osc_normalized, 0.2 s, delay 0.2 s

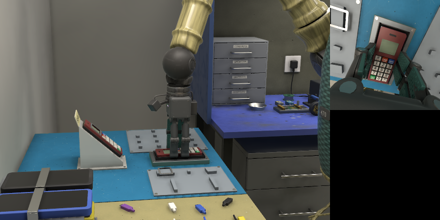R 588 -53 35, 1 0 -100, 2 -100 0, 50. Camera 753 1124 440, -11 -96 -25, -99 11 0

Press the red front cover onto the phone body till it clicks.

[0.000, 0.001, -0.006, 0.000, 0.000, 0.000, 0.27]
